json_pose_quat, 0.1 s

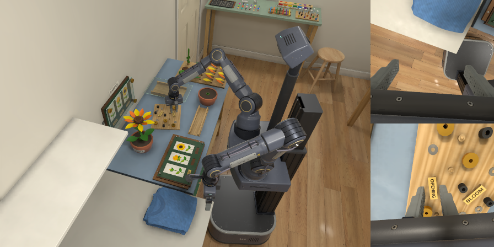R 522 -335 57, 0 0 -100, 95 32 0, 24. L 321 401 254, 0 0 -100, 0 -100 0, 110. Base. Camera 418 1011 1335, 1 -69 -72, -100 -4 2
{"right": {"position": [0.522, -0.335, 0.057], "rotation": [0.002, -0.584, -0.812, 0.001], "gripper": 0.024}, "left": {"position": [0.321, 0.401, 0.254], "rotation": [0.000, -1.000, 0.000, 0.001], "gripper": 0.110}, "base": [0.000, 0.000, 0.000]}

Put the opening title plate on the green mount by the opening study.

{"right": {"position": [0.523, -0.339, 0.055], "rotation": [0.002, -0.582, -0.813, 0.001]}, "left": {"position": [0.321, 0.401, 0.253]}}
